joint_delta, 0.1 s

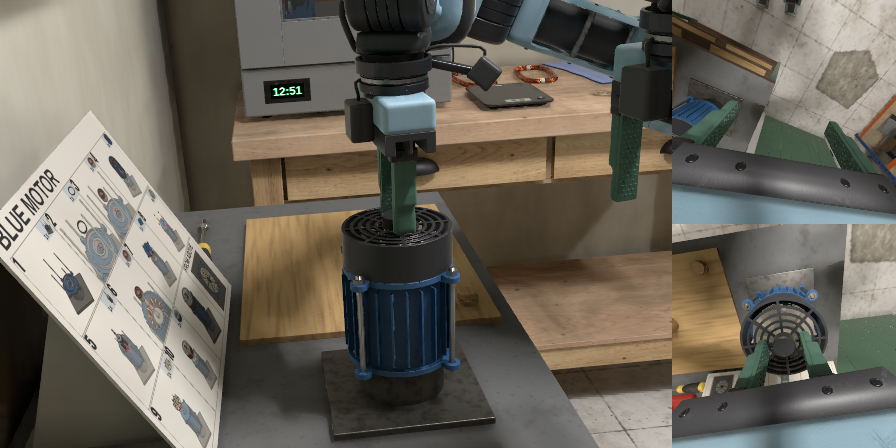R joints 142 11 -99 66 112 -95 60, 581 -59 204, 0 0 -100, 11 99 0, 40. L joints 143 36 -82 106 116 -104 75, 430 144 251, 0 0 -100, 0 100 0, 110. Torso joints 378. Base. Camera 837 624 479, -25 -90 -36, -95 29 -6

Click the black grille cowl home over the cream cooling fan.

R515491512474507474490500 L500501500501500500501500
